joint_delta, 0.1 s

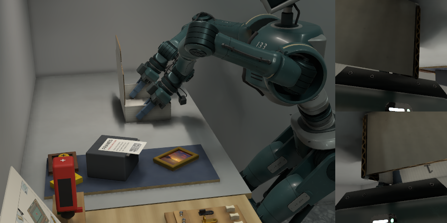R joints 91 53 -99 115 -130 62 -113, 544 -192 824, 65 9 -75, -13 99 0, 9. L joints 115 8 -125 108 58 -68 119, 516 26 827, 71 8 -70, -12 99 0, 9. Torso joints 244. Base. Camera 484 1681 1505, -4 -93 -38, -100 4 -1

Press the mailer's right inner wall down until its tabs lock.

R500503500497505491490504 L496502492506483504507491 B500500500
